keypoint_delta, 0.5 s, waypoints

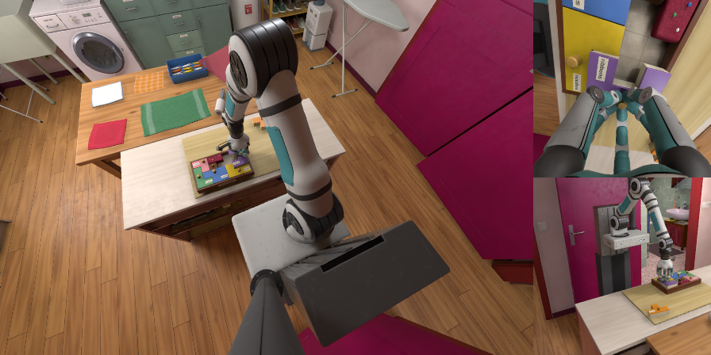R -132 780 516, -1 100 0, 30 0 95, 10, tips 0 -13 145, 12 -4 145, 8 10 145, -8 10 145, -13 -4 145. Base. Camera 869, 0 90 43, 100 0 0

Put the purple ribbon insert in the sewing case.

R501509500503500510497500492t500516490i477509483m487481484r513481485l524507483 B500500500
